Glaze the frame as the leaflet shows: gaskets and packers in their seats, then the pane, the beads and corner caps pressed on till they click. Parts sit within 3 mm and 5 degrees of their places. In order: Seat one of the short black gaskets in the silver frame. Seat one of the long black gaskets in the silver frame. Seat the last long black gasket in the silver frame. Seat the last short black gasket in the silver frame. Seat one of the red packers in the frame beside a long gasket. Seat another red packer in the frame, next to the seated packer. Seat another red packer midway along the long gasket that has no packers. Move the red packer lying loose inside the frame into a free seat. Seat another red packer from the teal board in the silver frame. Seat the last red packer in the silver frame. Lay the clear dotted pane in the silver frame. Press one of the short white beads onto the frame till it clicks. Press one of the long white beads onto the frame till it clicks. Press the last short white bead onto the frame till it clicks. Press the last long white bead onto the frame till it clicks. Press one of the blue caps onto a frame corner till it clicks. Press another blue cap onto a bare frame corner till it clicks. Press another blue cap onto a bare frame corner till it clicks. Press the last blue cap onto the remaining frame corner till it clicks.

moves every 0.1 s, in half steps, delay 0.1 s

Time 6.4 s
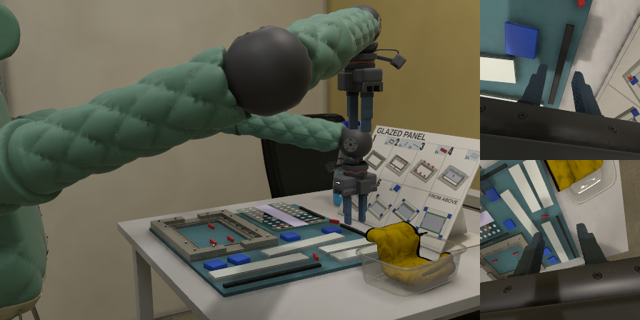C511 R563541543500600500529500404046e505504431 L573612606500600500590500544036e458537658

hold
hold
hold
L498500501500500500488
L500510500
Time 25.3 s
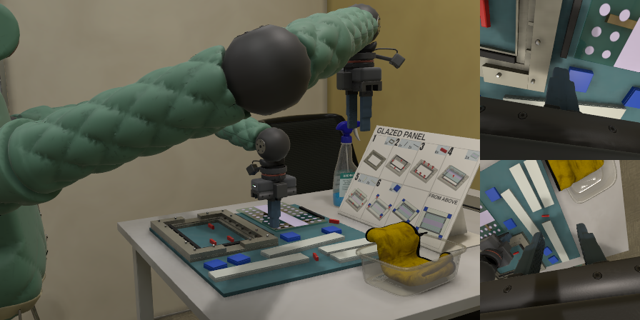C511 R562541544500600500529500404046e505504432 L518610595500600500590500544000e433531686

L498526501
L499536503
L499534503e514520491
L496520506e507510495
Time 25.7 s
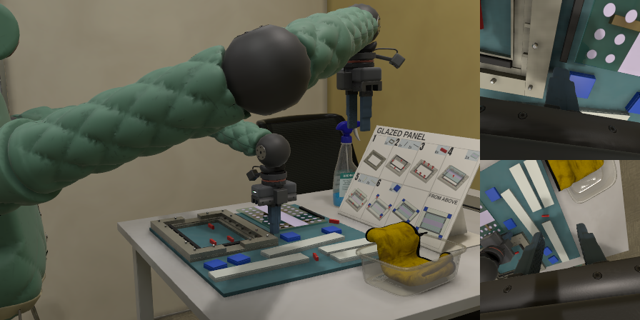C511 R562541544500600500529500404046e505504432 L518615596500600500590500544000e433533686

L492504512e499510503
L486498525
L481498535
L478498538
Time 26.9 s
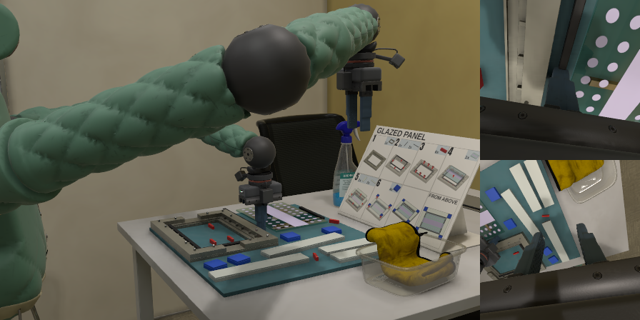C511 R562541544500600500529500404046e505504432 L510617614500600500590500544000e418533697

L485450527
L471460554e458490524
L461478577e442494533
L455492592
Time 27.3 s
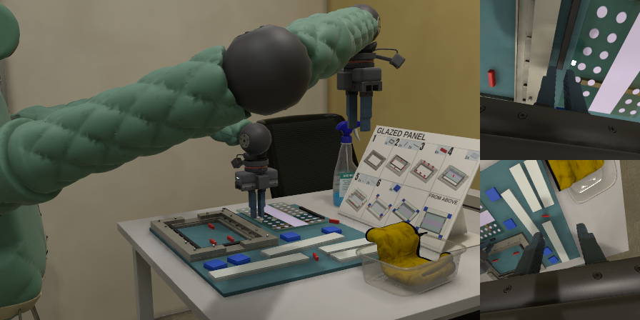C511 R562541544500600500529500404046e505504432 L507609620500600500590500544023e412531701

L452498599
L452498595
L454498592e430510529
L454498592
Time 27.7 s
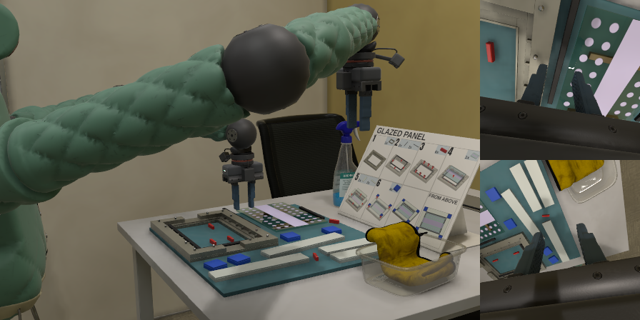C511 R562540544500600500529500404046e505504432 L497608639501600499590500544036e393532710

L455498590
L462508574
L474522550
L485524527
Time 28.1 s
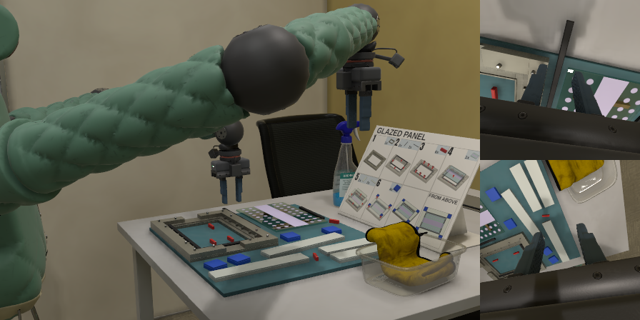C511 R562540544500600500529500404046e505504432 L488609658500600499590500544036e377535715

hold
L498498501
Le514496497
hold
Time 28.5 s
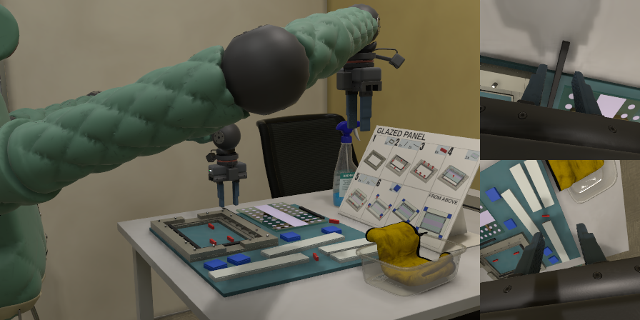C511 R562541544500600500529500404046e505504432 L487613661500600499590500544036e374537716

hold
L499508496502500499488
L500518496
L500522496
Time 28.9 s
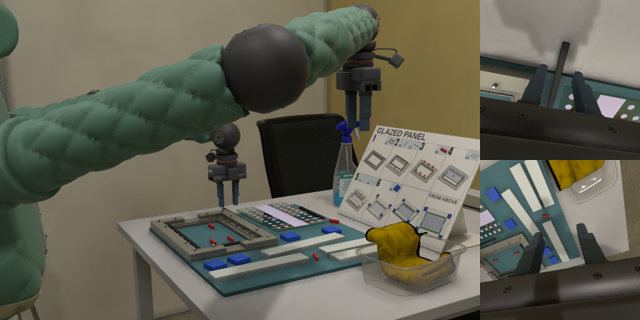C511 R562540544500600500529500404046e505504432 L486613661500600500590500544036e374536716

L499518496
L499510496
hold
hold
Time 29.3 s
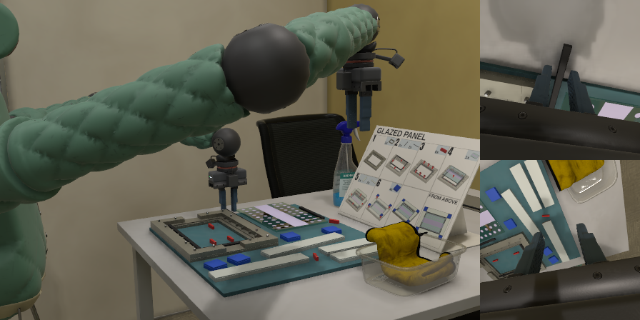C511 R562540544500600500529500404046e505504432 L487618661501600500590499544024e375538716

L499496498500500500483
hold
hold
hold
hold
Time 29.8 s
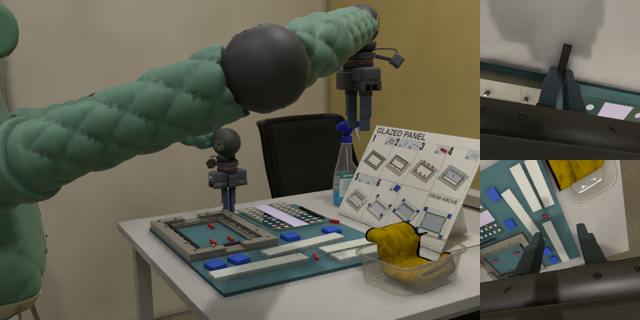C511 R562540544500600500529500404046e505504432 L487618661500600500590500544009e375538716

L499496498500500500497
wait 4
L499496496
L498496494
hold
hold
L499496498
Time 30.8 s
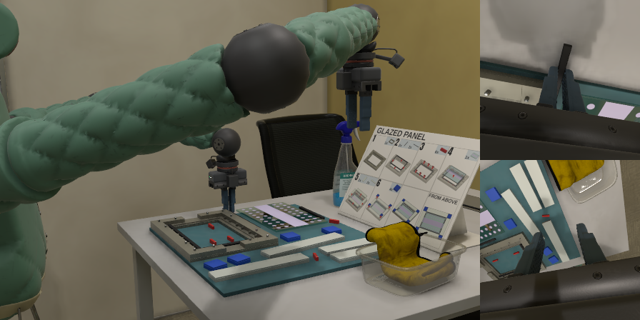C511 R562540544500600500529500404046e505504432 L487618661500600500590500544009e375538716

hold
L499482496
L499456492
L496438472e515478494
L489434442e526472490
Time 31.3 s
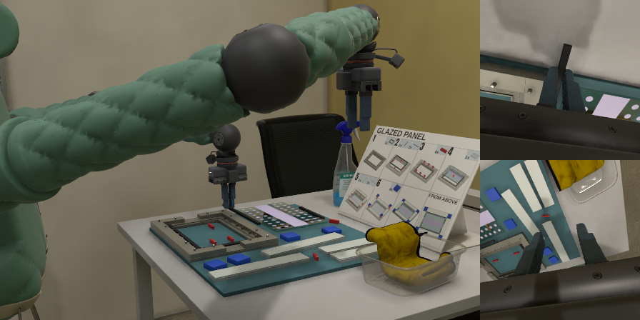C511 R562540544500600500529500404046e505504432 L486611659501600500590500544009e375535716

L487448415500502500500e538478488
L485472399e552488485
L484498401501502502500e559494482
L486516411e558500483
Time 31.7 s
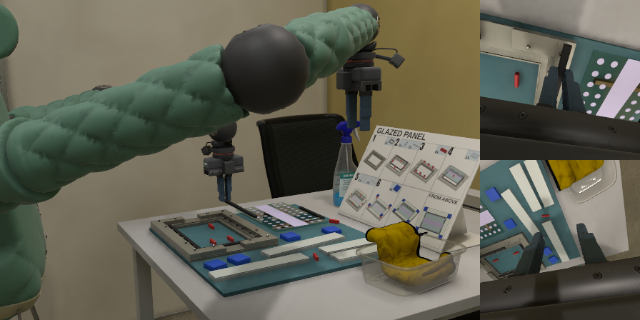C511 R562540544500600500529500404046e505504432 L484604640500600501590499543009e383531713

L491528437e546510487
L499534468e533518492
L503528490e523512493
L499514498e512508498
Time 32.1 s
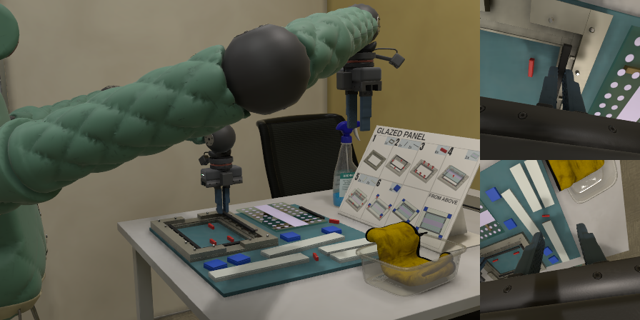C511 R562540544500600500529500404046e505504432 L483611632500600501590500543009e388533712

hold
hold
hold
L500504500500498500500
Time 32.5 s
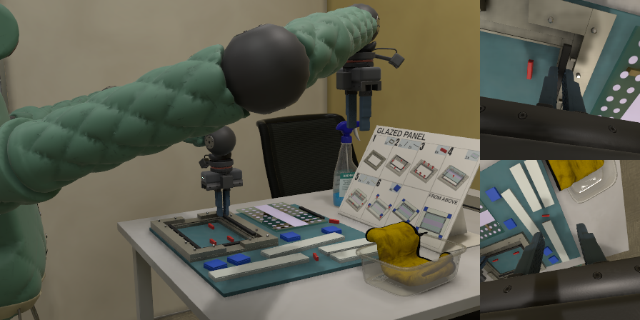C511 R562540544500600500529500404046e505504432 L483612631500600500590500543009e388533712

L501508502500496500500
L501512502
L500510500
L499510498
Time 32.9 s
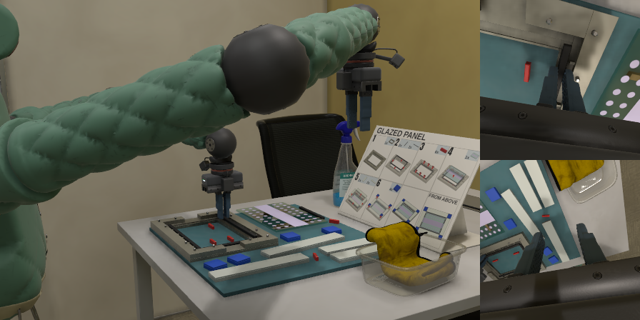C511 R562541544500600500529500404046e505504432 L484614632500600500590500544009e389534712

L499508498
L499506498500498500500
hold
hold
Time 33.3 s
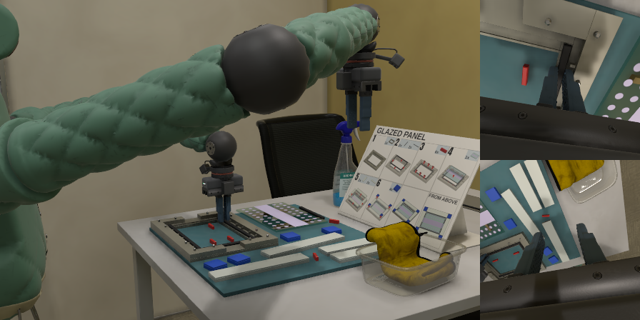C511 R562540544500600500529500404046e505504432 L484616632500600500589500545009e389535712

L497496499
L497496497500500500504
hold
L497496497
L497492497
L497488499
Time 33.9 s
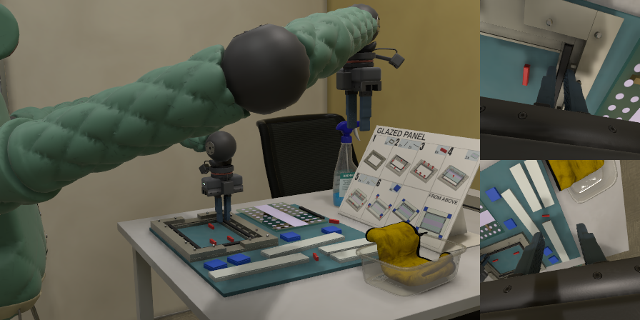C511 R562540544500600500529500404046e505504432 L483616632500600500589500545013e389535712

L497476499
L501464497
L511450502
L529444508500500500523e520478490
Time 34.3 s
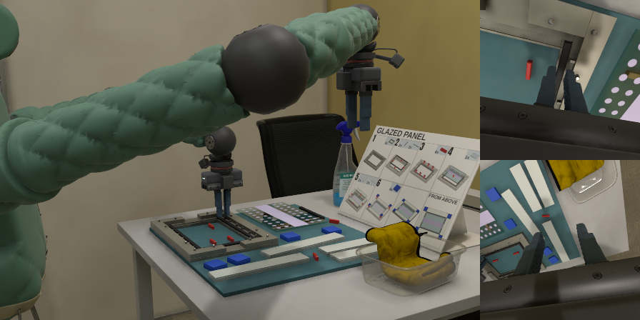C511 R562540544500600500529500404046e505504432 L484611632500600500589500545013e388534712

L558456519500502500500e537478484
L585476526
L597490532500502500500
L601496535502502499500e570502469
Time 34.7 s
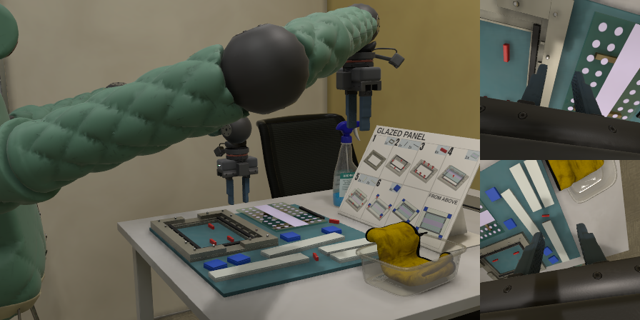C511 R562540544500600500529500404046e505504432 L497604637500600500590501544036e393530709

L601498535501504497500e571504467
L600496533e574506464
L596496534502502499500e573510462
L598496534502502499500e576512458
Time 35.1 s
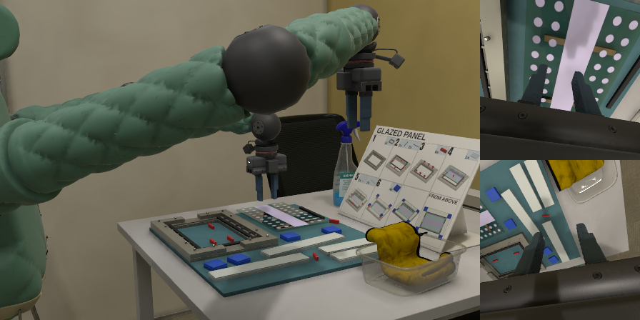C511 R562540544500600500529500404046e505504432 L521604645500600500591500542036e409530702

L603498534e577518456
L598500534499502498500e578514451
L591512532501504497500
L582522529
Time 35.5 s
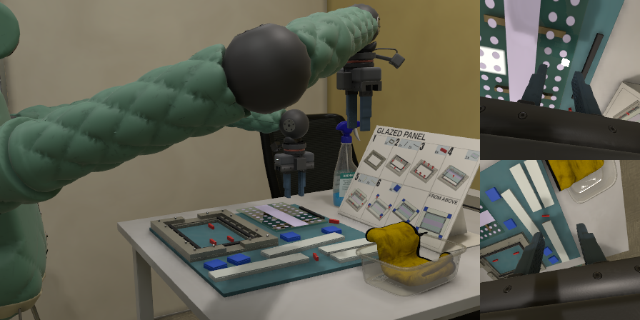C511 R562541544500600500529500404046e505503432 L539604652499600499591501541036e419531696

L551534517
L524540506
L503526503
hold
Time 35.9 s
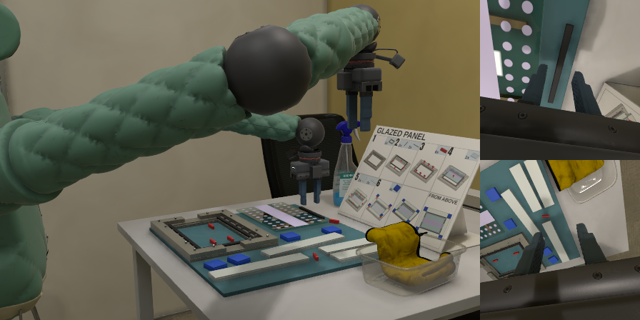C511 R562541544500600500529500404046e505504432 L549612655500600500592500540036e428536690

hold
hold
hold
hold
L498498501
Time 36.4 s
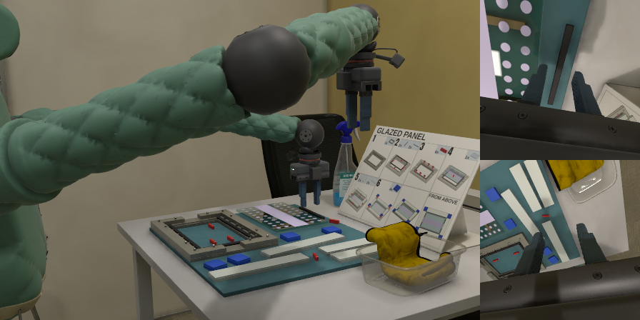C511 R562541544500600500529500404046e505504432 L549612655500600500592499540036e428536690

hold
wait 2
L497498499500500500488
L497502499
L497510499
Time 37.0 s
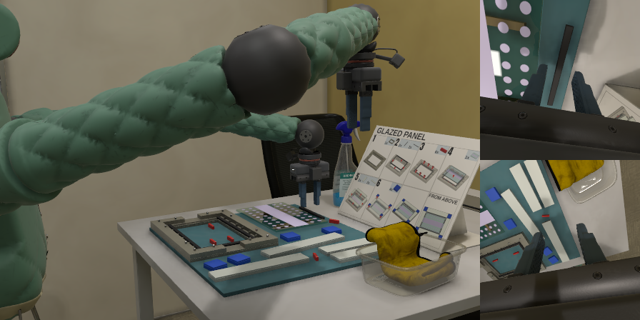C511 R562541544500600500529500404046e505504432 L549613655500600500592500540024e428537690

L497518499
L497520499e520514486
L499516498
L499506498
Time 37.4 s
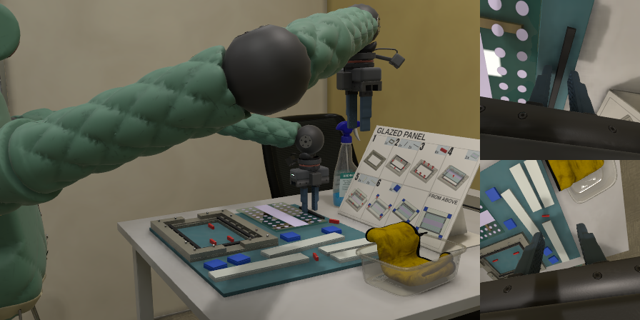C511 R562541544500600500529500404046e505504432 L549617655500600500592500540024e428538690

hold
hold
L497496499500500500484
hold
hold
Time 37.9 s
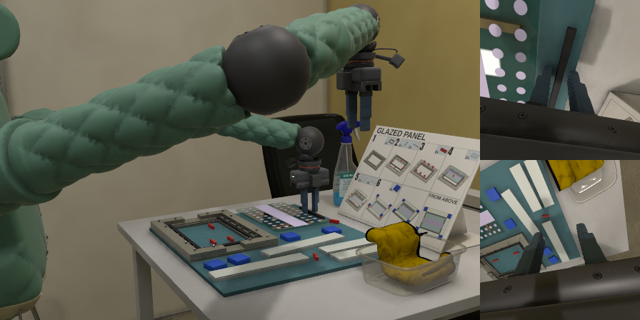C511 R562541544500600500529500404046e505504432 L549618655500600500592500540024e428538690

hold
L499496498500500500497
hold
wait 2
L493470498500502500500
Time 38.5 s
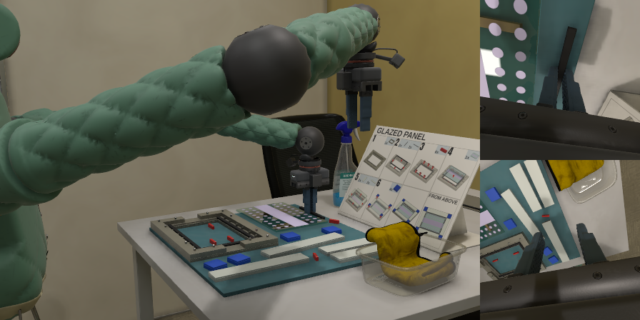C511 R562541544500600500529500404046e505504432 L549618655500600500592500540009e428538690

L486444497500508500500
L462426491500520500500
L433434482500532500500e464478524
L410452476500544500500e449484534
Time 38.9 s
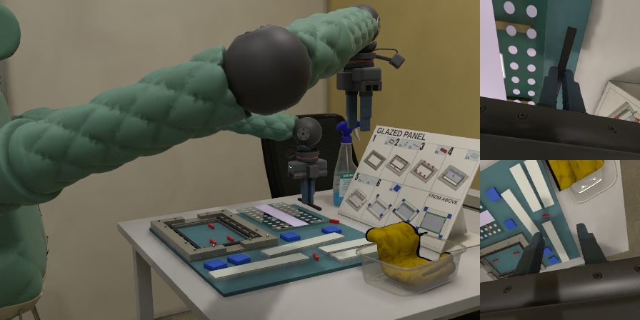C511 R562541544500600500529500404046e505504432 L545609654500600500594500534009e425535692

L396478473500552500500e447494535
L391496473499556503500e443506536
L393498472499556503500e444508534
L391498471501556502500e444510532
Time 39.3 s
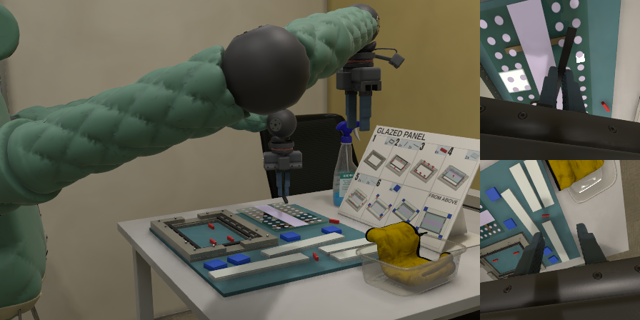C511 R562540544500600500529500404046e505504432 L523603648500600500600500494009e407531703

L388500470500556500500e439510531
L390498469498556501500e440512529
L393498470499554503500e445510525
L390500469501556502500e445510523
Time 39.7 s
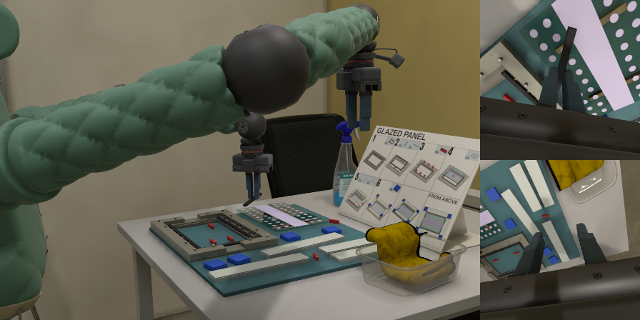C511 R562540544500600500529500404046e505504432 L503603643501600500592499460009e396531709

L391498471501556502500e446510520
L388498470501556502500e445510519
L394502469499554503500e447510518
L411518474498546501500
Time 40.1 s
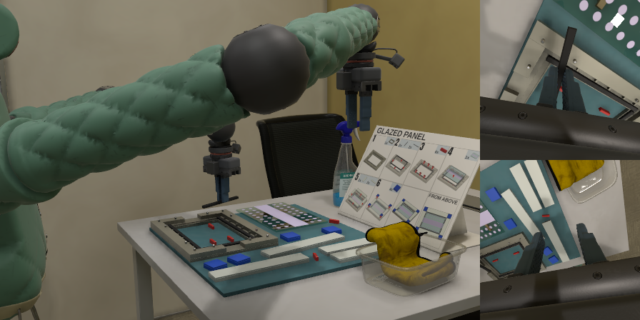C511 R562540544500600500529500404046e505504432 L478603636501600501565500424009e378533715

L433532480500536500500
L457540488501522502500
L481536494
L493522498500502500500
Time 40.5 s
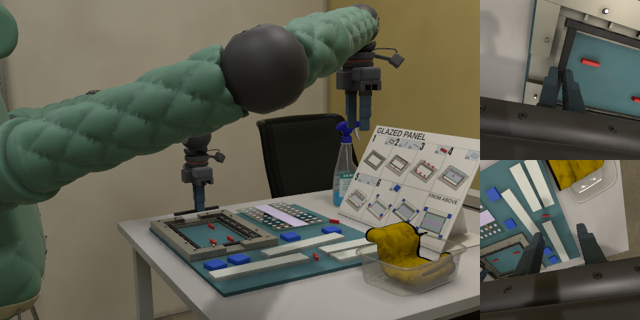C511 R562540544500600500529500404046e505504432 L466609633501600500546500411009e373536716

hold
L497496499500500500500
L499496498
L499498498
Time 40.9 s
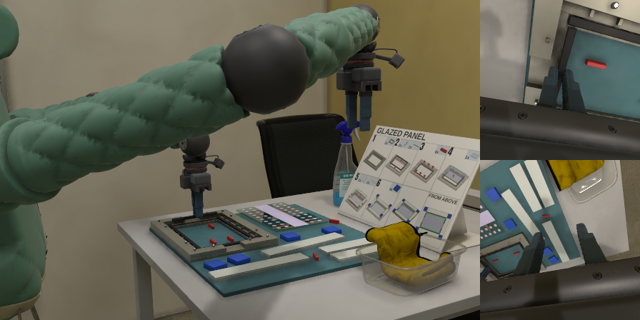C511 R562540544500600500529500404046e505504432 L465612633500600500546500411009e372538717

L497506499500502500500
L496512500
L496516500500502500500
L497514499
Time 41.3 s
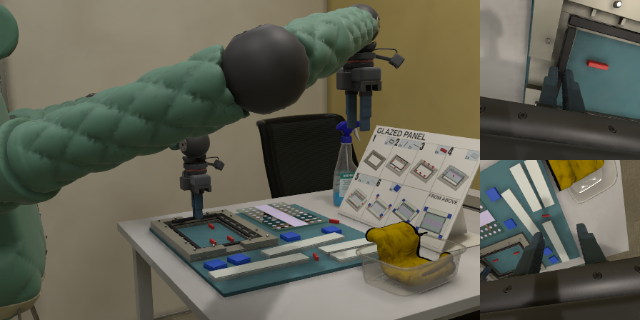C511 R562541544500600500529500404046e505504432 L465614633500600500545500411009e372539717

L499508498
hold
hold
hold
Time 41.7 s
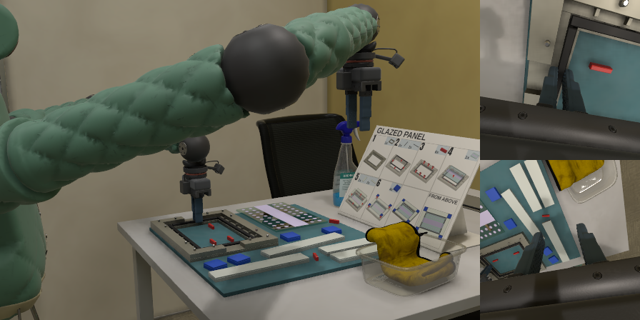C511 R562540544500600500529500404046e505504432 L465616633500600500544500410009e372540717

hold
hold
L499496496
hold
hold
hold
L499496498500500500507
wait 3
